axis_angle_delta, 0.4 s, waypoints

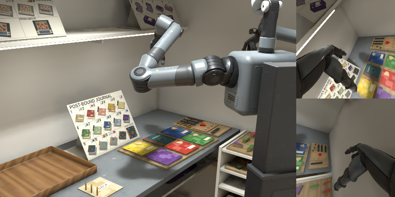R 552 -244 493, 0 0 -100, 100 0 0, 71, tips 17 -13 122, 29 105 124, 6 44 75, -13 40 67. L 526 302 490, 0 0 -100, -100 0 0, 96, tips 17 13 122, 29 -106 123, 6 -107 125, -13 -40 67. Base. Camera -1225 890 806, 92 -28 -27, -28 -96 3

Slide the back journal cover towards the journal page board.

right position: 0.0 -0.1 0.0; gripper: 7.1; thumb: 0.0 0.0 0.0; index: 0.0 0.1 0.0; middle: 0.0 0.0 0.0; ring: 0.0 0.0 0.0
left position: 0.1 -0.1 0.0; thumb: 0.0 0.0 0.0; ring: 0.0 0.0 0.0
base: 3.0 0.4 14.7
